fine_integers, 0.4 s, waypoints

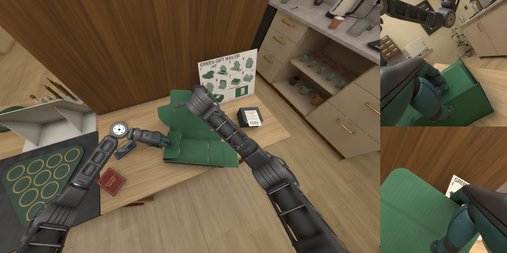R 661 -30 1012, 26 -3 -97, 96 -8 26, 60, tips 15 9 124, 20 85 125, 4 84 125, -12 84 122. L 470 139 873, -1 -41 -91, 4 91 -41, 30, tips 15 -24 125, 24 -70 126, 7 -69 125, -10 -40 66. Base. Head 0 60. Camera 227 0 1504, 50 0 -87, 0 -100 0
66139,-3012,101222,21658,19830,2563,6033,1479,939,12410,2049,8507,12517,364,8438,12489,-1216,8426,12203,47030,13860,87327,-656,-30670,6627,3043,1496,-2429,12464,2358,-7036,12564,655,-6910,12524,-988,-4017,6602,0,0,0,-2,10471

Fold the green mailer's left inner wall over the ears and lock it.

61840,-2634,103839,21665,19873,2479,5981,1499,904,12429,2044,8401,12525,355,8352,12524,-1213,8441,12204,46997,13863,87071,-597,-30674,6557,3001,1491,-2438,12463,2360,-6934,12514,601,-6901,12531,-988,-3945,6606,-3,10,-1,-16,10470
